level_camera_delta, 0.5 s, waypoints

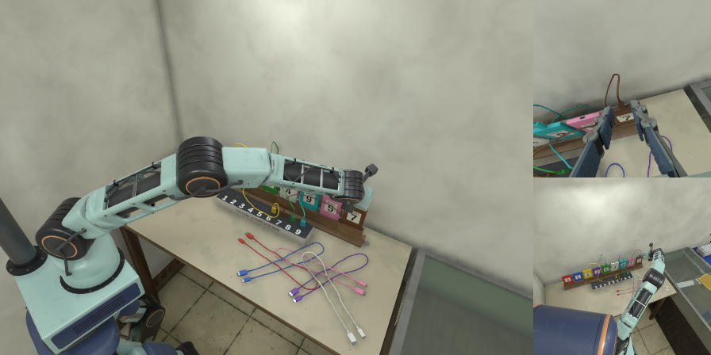R 312 669 730, 37 72 59, 85 0 -53, 32. Base. Camera 865, 2 62 78, 100 -3 0

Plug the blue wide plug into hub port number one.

R420490460477502515500 B500500500
